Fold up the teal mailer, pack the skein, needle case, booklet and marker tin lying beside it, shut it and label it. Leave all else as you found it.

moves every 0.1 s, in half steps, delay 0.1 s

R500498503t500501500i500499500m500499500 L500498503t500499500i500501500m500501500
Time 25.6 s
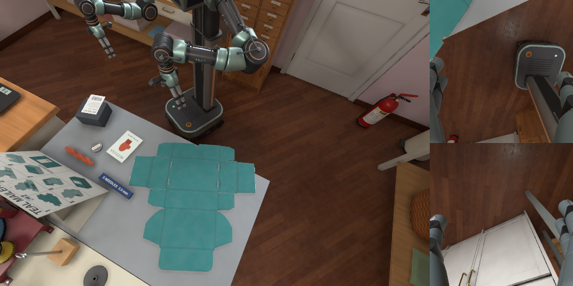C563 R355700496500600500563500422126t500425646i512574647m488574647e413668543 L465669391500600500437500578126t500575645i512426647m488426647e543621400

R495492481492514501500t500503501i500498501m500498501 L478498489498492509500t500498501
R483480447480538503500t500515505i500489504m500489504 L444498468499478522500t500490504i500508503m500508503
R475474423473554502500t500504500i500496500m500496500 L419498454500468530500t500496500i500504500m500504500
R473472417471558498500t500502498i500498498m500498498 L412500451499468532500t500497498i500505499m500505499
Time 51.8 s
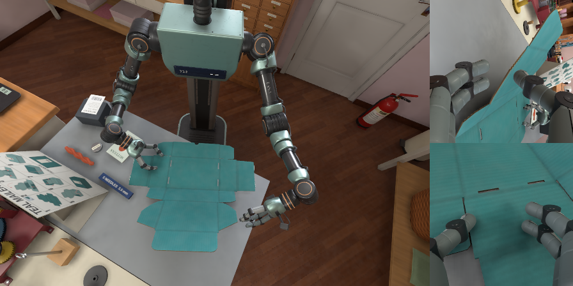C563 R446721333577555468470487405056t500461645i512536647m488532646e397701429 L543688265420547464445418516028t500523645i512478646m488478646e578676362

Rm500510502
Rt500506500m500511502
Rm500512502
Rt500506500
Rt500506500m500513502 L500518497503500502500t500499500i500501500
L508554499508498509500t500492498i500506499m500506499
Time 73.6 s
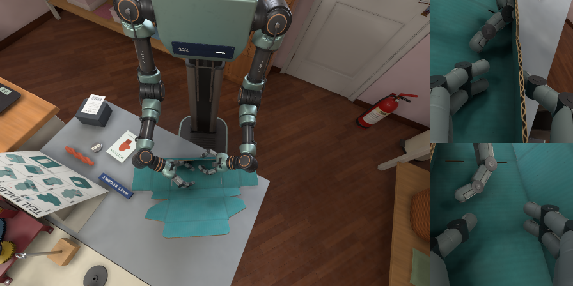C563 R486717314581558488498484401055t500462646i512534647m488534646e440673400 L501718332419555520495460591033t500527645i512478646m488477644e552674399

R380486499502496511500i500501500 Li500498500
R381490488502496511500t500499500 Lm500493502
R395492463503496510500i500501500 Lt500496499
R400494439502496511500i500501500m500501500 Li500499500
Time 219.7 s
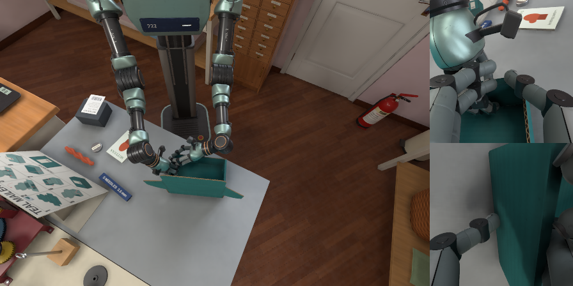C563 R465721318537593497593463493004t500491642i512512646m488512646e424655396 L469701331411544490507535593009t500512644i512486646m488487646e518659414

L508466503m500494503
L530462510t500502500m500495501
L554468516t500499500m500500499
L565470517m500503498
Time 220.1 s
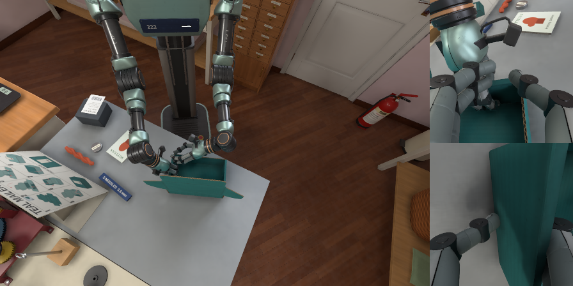C563 R465721318537593497593463493004t500491642i512512646m488512646e424656397 L473695332411545491507533594017t500517646i512486647m488481649e518661416

L571472516
L569476518
L571476519
L568478519m500501500
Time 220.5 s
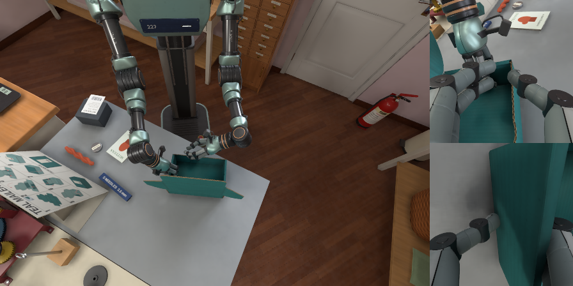C563 R465720318537593497593463493004t500491642i512512646m488512646e424656397 L488690335411545491507533594014t500516646i512486647m488484647e527663419

L570480520
L570482520
L573482520
L571482519
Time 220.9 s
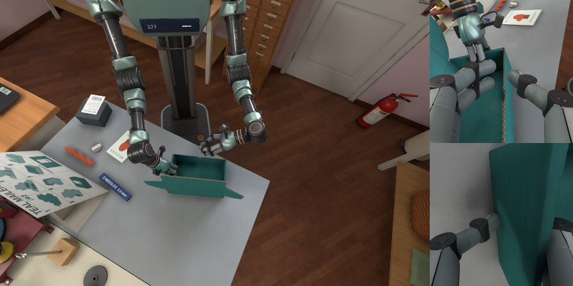C563 R465720318537593497593463493004t500491642i512512646m488512646e424656397 L503686339411545491507533594014t500516646i512486647m488485647e538663422

L568482519
L570480520
L570482520
L571482519
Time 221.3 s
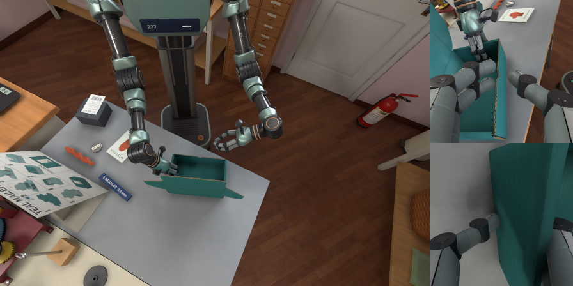C563 R465720318537593497593463493004t500491642i512512646m488512646e424656397 L518682342411545491507533594014t500516646i512486647m488485647e548661424

L561484516
L532490511
hold
hold
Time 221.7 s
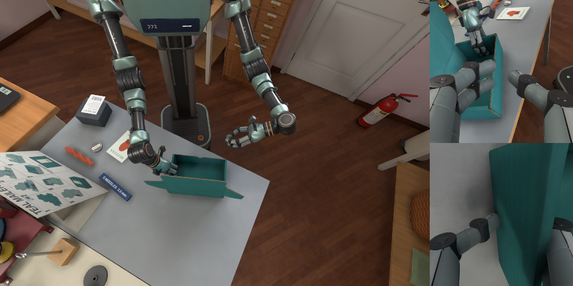C563 R466720318537593497593463493004t500491642i512512646m488512646e424656397 L529680345411544491507533594014t500516646i512486647m488485647e556658426

hold
L497498500
hold
L496498499
Rt500507497i500489495
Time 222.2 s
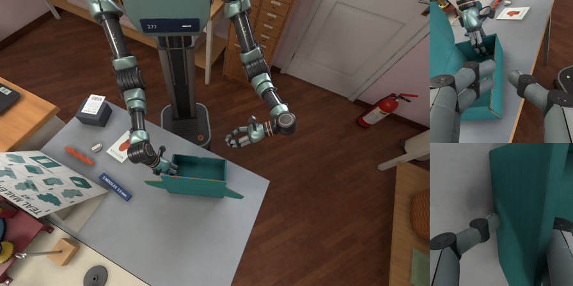C563 R466720318537593497593463493004t500491642i512512646m488512646e424656397 L528680345411544491507533594014t500516646i512486647m488485647e556658426

hold
hold
R499500504 L509500517506484482500t500501500i500498500m500499500
R499496502t500507498i500490496m500490496 L520500530514468465500
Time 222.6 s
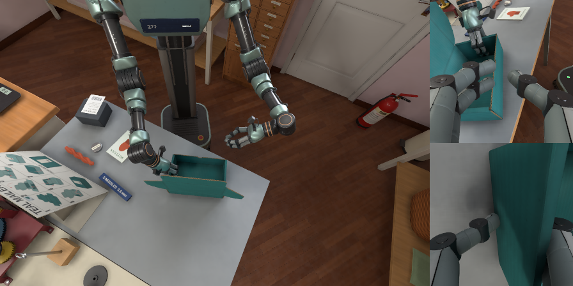C563 R466721318537593497593463493004t500491642i512512646m488512646e424656397 L528680345411545490507533594014t500516646i512486647m488485647e556658426

Rt500503499i500496498m500496498 L527498543514460455500t500502500i500498500m500498500
R499496502t500500499i500501500m500501500 L529498547511458453500m500499500
R499494502t500499500i500502500m500502500 L530500553504458448500t500502500i500498500m500498500
R497488500t500500499i500499500m500499500 L529500557498460446500i500499500m500499500
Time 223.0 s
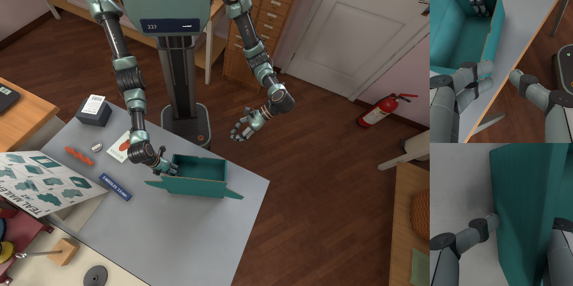C563 R466720318537593497593463493007t500490642i512513646m488513646e424656397 L535681353437573473488525596018t500518646i512483647m488483647e563662442

Rt500499500i500500499m500501500 L527502563490462444500t500502500i500497500m500497500
R498494503t500499500i500501500 L520504566478468446500t500501500i500499500m500499500
R498480506t500489502i500510500m500510500 L508506569468480456500t500503500i500496500m500497500
R498456506t500485503i500512500 L494508568460494467500i500497500
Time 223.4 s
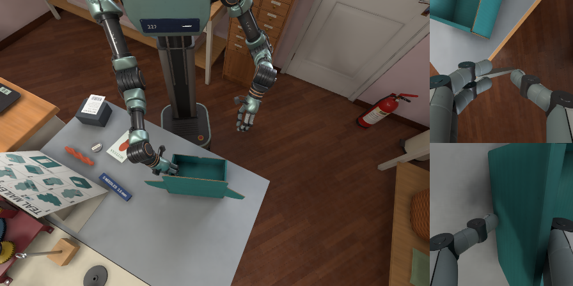C563 R466719318537593497593463493010t500488642i512515646m488515647e424656397 L542683365479585453477543587021t500520646i512481647m488481647e567662463

R498440506t500490503i500506500m500505500 L480508565457506477500t500504500i500496500m500496500
R498430506t500494501i500505500m500505500 L468508561460514490500
R497422508t500497501 L458508556462522501500
R488424509502502501500t500495500i500505500m500506500 L455506549466524509500
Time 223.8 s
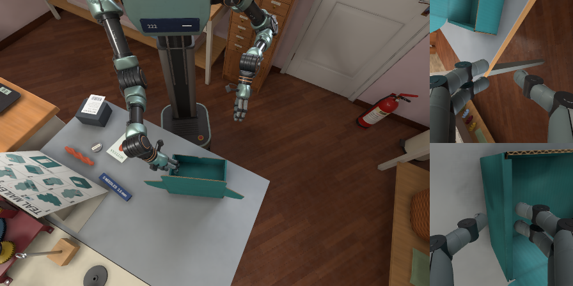C563 R465706319537593497593463493032t500475645i512524646m488523647e425657398 L537684378486570430488569571029t500524646i512477647m488478647e575650490

R450448510508514503500t500493500i500507500m500507500 L470502530481516508500
R410472507511528506500t500495500i500504500m500505500 L486500512
R384492507514536505500t500490500i500510500m500510500
R377496510515540506500t500495500i500505500m500505500
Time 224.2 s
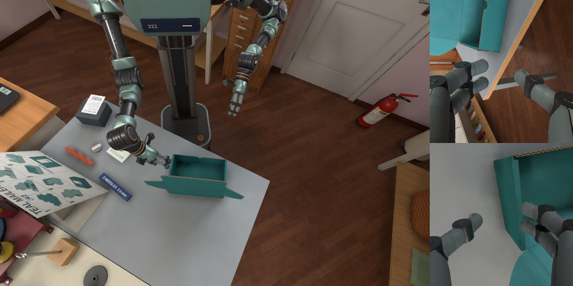C563 R453696321534594497592466479045t500468645i512530646m488530647e421658399 L533685383476560424491577564030t500524646i512477647m488477647e581637497

R376498511514540508500t500489500i500511500m500511500
R378498512514540508500t500496500i500504500m500504500
R379500514512540507500t500489500i500511500m500511500
R379498514511538508500t500496500i500504500m500504500
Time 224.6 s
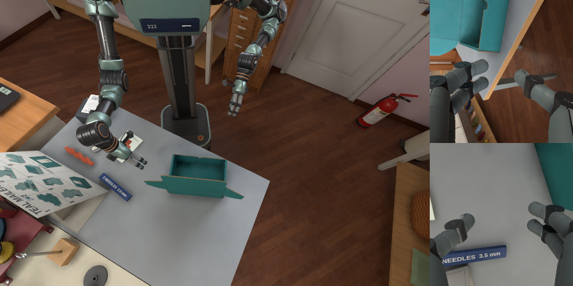C563 R427696323528596497582474449063t500459645i512539647m488539647e404662400 L532685383476561424491576564030t500524646i512477647m488477647e581637497

R381500515510538510500t500489500i500511500m500511500
R377498517510538510500t500496500i500504500m500504500
R381498518508538509500t500489500i500511500m500511500
R380498519508538509500t500496500i500504500m500504500
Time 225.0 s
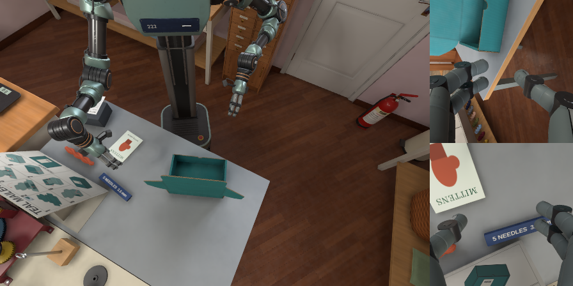C563 R401696326521598497566484427081t500450645i512548647m488548647e385662403 L532685383476561424491576564030t500524646i512477647m488477647e581637497

R383500519508538509500t500490500i500511500m500511500
R379498521507538510500t500498500i500503500m500503500 L500498503
R381498520506538512500t500490500i500510500m500510500
R383498522506538512500t500497500i500503500m500503500
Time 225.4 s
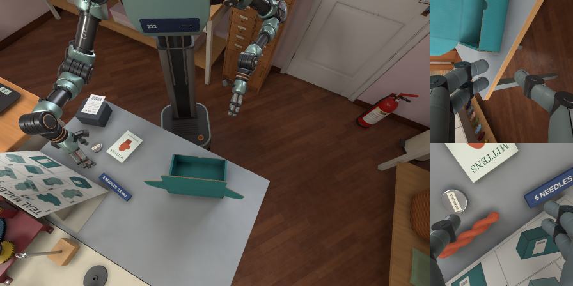C563 R376696330513599498544492410098t500442646i512557647m488557647e367657408 L532685383476561424491576564030t500524646i512477647m488477647e582637497

R382498523504538511500t500490499i500510499m500510499
R382498523503538512500t500497499i500503499m500503499
R382498523503536512500t500490500i500510500m500510500
R396498521503534512500t500486497i500516496m500516496
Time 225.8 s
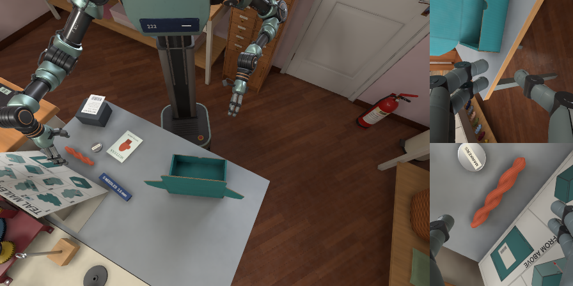C563 R350696335504600499517498401114t500434645i512565647m488565647e353649414 L532685383476561424491576564030t500524646i512477647m488477647e582637497

R436498514t500479491i500522490m500522490
R481498505500506503500t500481489i500518489m500518489
R499498502t500488492m500512492
Rt500494496
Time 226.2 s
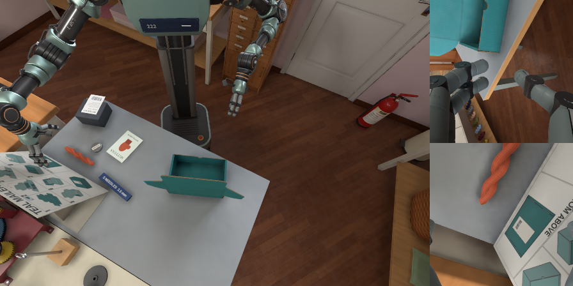C563 R339696337500600500505500400126t500412637i512587638m488587638e347644416 L532685383476561424491576564030t500524646i512477647m488477647e582637497

hold
Ri500501500
R502498504 L502498504
hold
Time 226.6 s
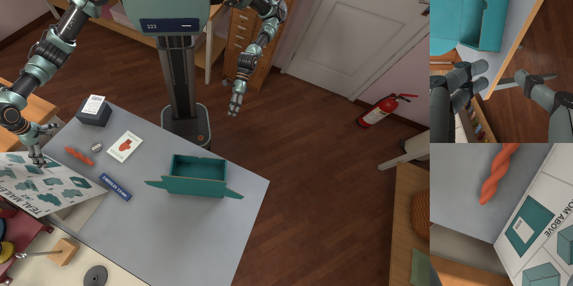C563 R339696337500600500505500400126t500408634i512591635m488591636e347644416 L532685383476561424491576564030t500524646i512477647m488477647e582637497

hold
hold
L500498503 B500503499
B502511496
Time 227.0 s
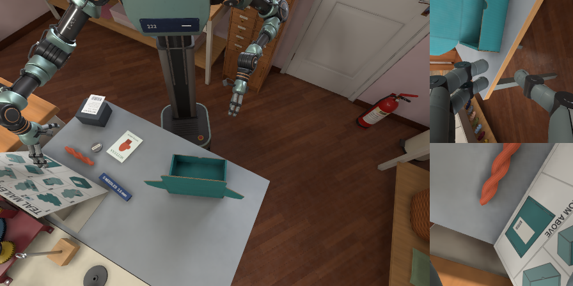C563 R339696337500600500505500400126t500408634i512591636m488591636e347645416 L532685383476561424491576564030t500524646i512477647m488477647e583636497

B504523492
R506496502 B506535489
L513502502499500502500 B508545486
B510554483
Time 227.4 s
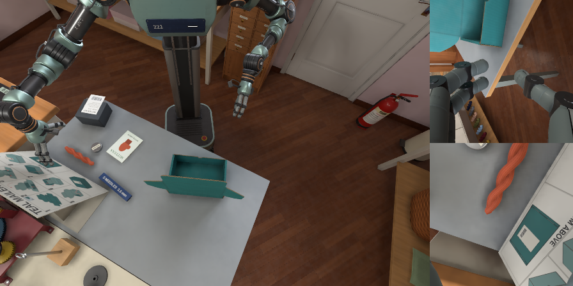C563 R346697340500600500503500400126t500408634i512591636m488591636e354645418 L540685381474561425493576564030t500524646i512477647m488477647e592635494

L503500502 B511560480
B512564479
B512565478
L500498503 B512565478
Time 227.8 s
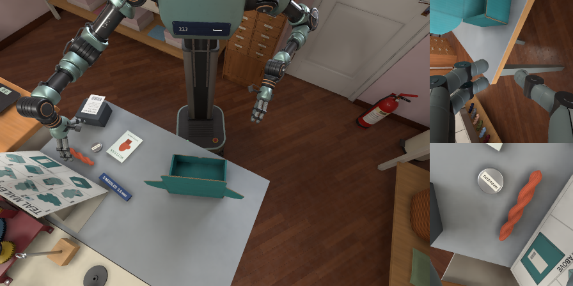C563 R365697345500600500497500400126t500408634i512591636m488591636e377645423 L562685375470560426496577564030t500524646i512477647m488477647e617636486

B512563479
B511559480
B510555482
B509548484
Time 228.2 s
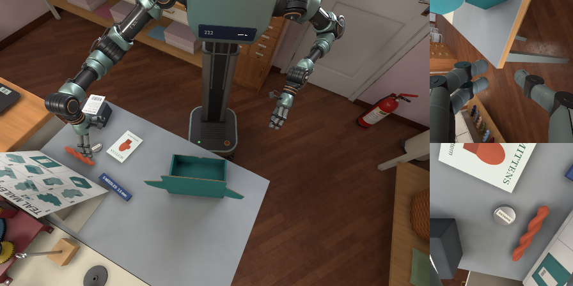C563 R385696350500600500490500400126t500408634i512591636m488591636e401645426 L583685367465560428500577564030t500524646i512477647m488477647e645636474

B507536488
B505526491
B502514495
hold
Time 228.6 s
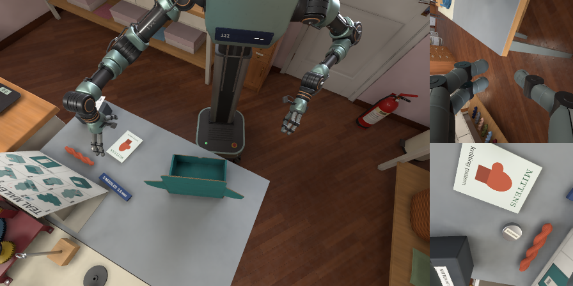C563 R396696351499600500487500401126t500408634i512591636m488591636e416645428 L594685362463560429502577564030t500524646i512477647m488477647e662635466

hold
hold
hold
hold
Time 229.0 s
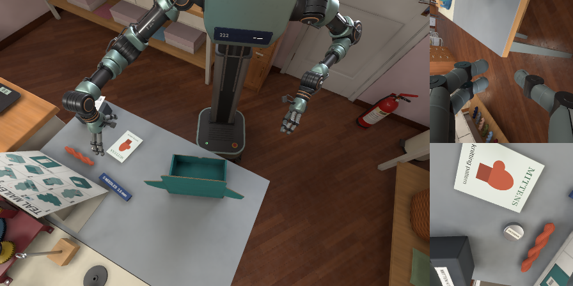C563 R395697352500600500487500401126t500408634i512591636m488591636e417644428 L593685363463560429503577564030t500524646i512477647m488477647e663635466

hold
hold
hold
hold
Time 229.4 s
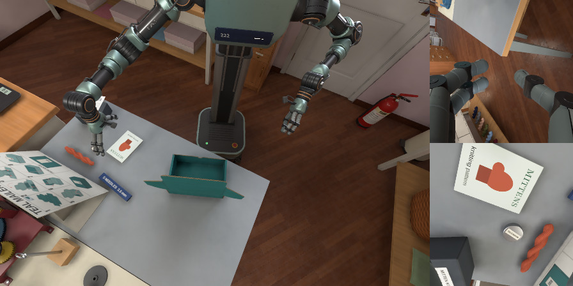C563 R395696352500600500487500401126t500408634i512591636m488591636e417645428 L594685362463560429503577564030t500524646i512477647m488477647e663636465

R510518503500514500500
R520540503500530500500t500499500
R524550505500536500500t500502501i500497501m500498501
R522550504500536500500i500498501m500499501
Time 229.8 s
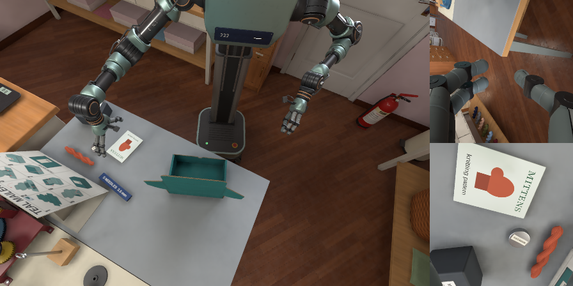C563 R398702352500600500474500404126t500408634i512591636m488591636e419647428 L594685362463560429503577564030t500524646i512477647m488477647e664636465

R522548504500536500500t500504503i500497502m500498502
R522550504500534500500t500507504i500495503m500494503
R516556505499524502500t500512506i500491505m500490505
R510560503499514502500t500498498i500502499m500501499
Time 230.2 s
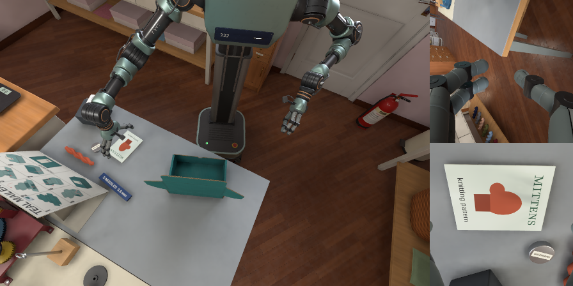C563 R402713353500600500450500413126t500414638i512586638m488586638e423652429 L594685362463560429503577564030t500524646i512477647m488477647e664636465

R504554501500506500500t500494497
R502542501
R502522501
hold
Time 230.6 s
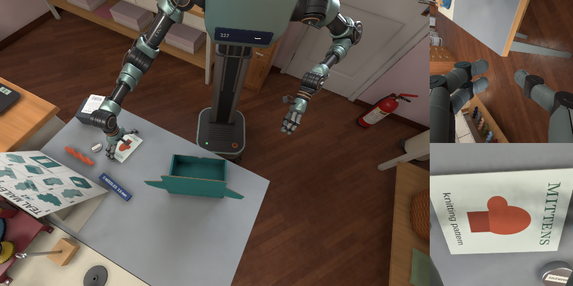C563 R403724353500600500447500415126t500411636i512588637m488588637e428656427 L594685362463560429503577564030t500524646i512477647m488477647e664636465

Rm500501500
hold
Rt500504503i500497503m500498503
Rt500511508i500489508m500489508
Rt500512508i500488508m500486509
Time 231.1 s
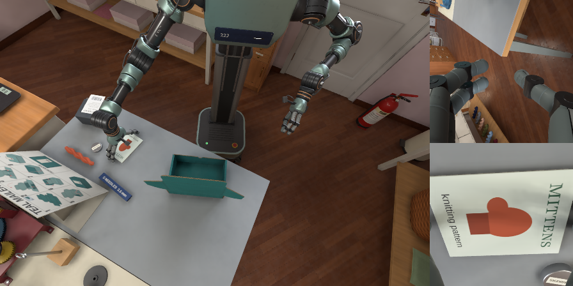C563 R403724353500600500447500415126t500412637i512588638m488589638e428656427 L594685362463560429503577564030t500524646i512477647m488477647e664636465

Rt500513506i500486507m500484507
Rt500513505i500486505m500486505
Rt500504502i500496502m500496502
Rt500508504i500494503m500494503
Rt500513505i500492503m500491504
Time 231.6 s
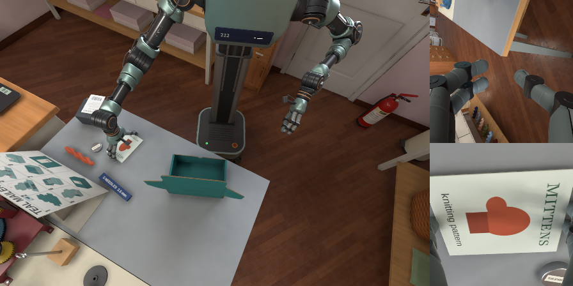C563 R403724352499600500447500415126t500418642i512580643m488580643e428656427 L594685362463560429503577564030t500524646i512477647m488477647e663636465

R499500504
R499478504t500513505i500490504m500489504
R500448503
R499416502
R500400503
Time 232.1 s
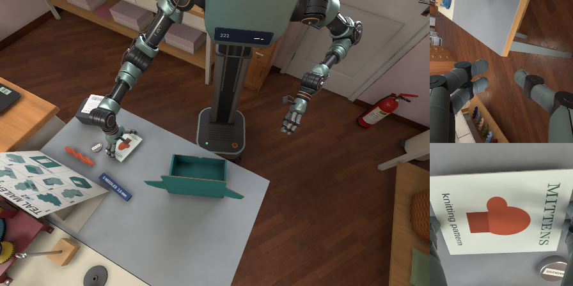C563 R403719353500600500447500415126t500419642i512580643m488579644e426655429 L594685362463560429503577564030t500524646i512477647m488477647e663636465

R500392503
R502398501
R500434500
R500474500
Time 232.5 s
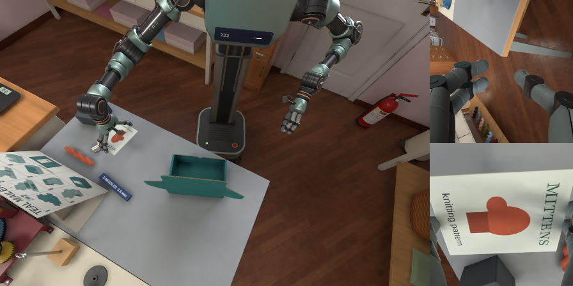C563 R403698353499600500447500415126t500419642i512579644m488579644e419647430 L594685362463560429503577564030t500524646i512477647m488477647e664635465

hold
hold
R543498483498474499500
R583498463498448496500
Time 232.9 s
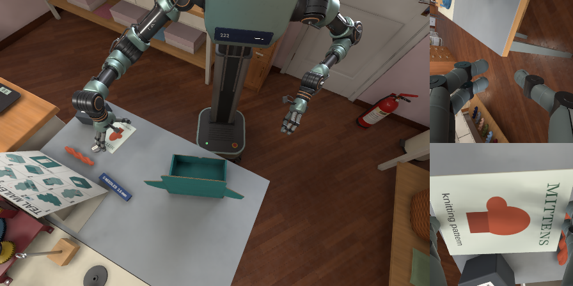C563 R403695353500600500447500415126t500419642i512579644m488579644e418646430 L594685362463560429503577564030t500524646i512477647m488477647e664636465

R606498453498436496500
R603498453500436497500
R604498456498436499500
R604498459497436498500
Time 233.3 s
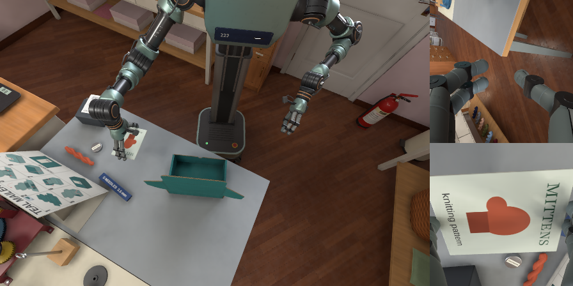C563 R422695343502600500486500401126t500419642i512579644m488579644e431655420 L594685362463560429503577564030t500524646i512477647m488477647e663636465

R603498460494436498500
R603496460492434497500
R605498461493434500500
R602498462494436501500
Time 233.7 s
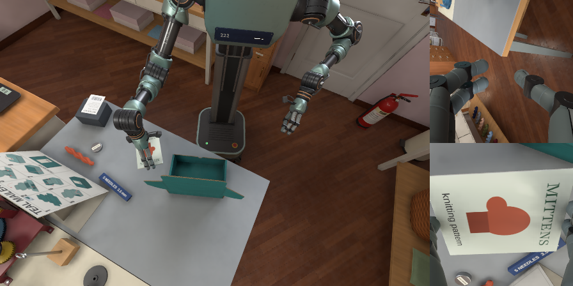C563 R444695334505600498533496406126t500419642i512579644m488579644e449661411 L594685362463560429503577564030t500524646i512477647m488477647e663636466

R605498461496436502500
R603498463499436502500
R604498466502434504500
R600498468502436504500
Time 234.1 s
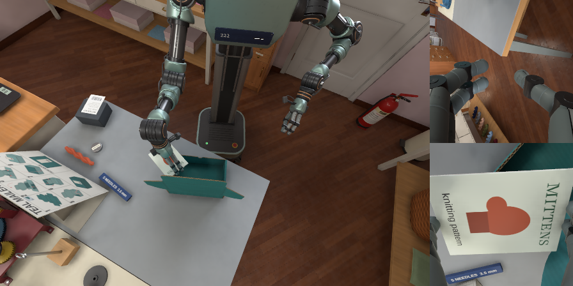C563 R467695325505600498573495431126t500419642i512579644m488579644e468662402 L594685362463560429503577564030t500524646i512477647m488477647e663636466

R599498469500436503500
R599500469499436504500
R588510474499444504500
R570528478498454503500i500492503m500491504
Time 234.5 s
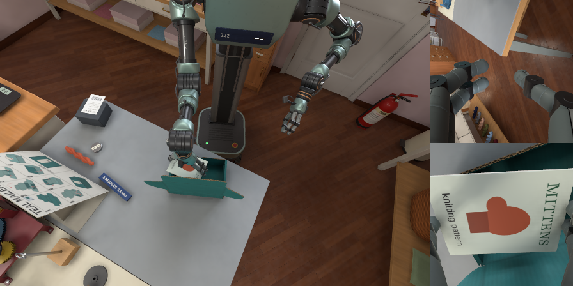C563 R488696318502600501596499472126t500419642i512579644m488579644e486656395 L594685362463560429503577564030t500524646i512477647m488477647e663636466

R536562482499474502500
R510588487
R494592491
R495582494
